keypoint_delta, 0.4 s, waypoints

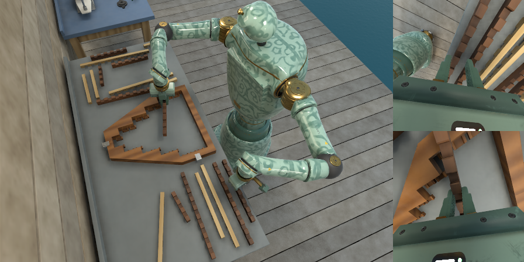R -146 1001 768, 0 100 2, 100 0 7, 16. L 188 1008 352, 0 100 1, -83 0 -55, 30. Base. Camera 1080, 1 86 52, 100 -1 0

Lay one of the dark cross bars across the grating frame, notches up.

R539509428515500494482501502 L500509500496500507504500492 B500500500
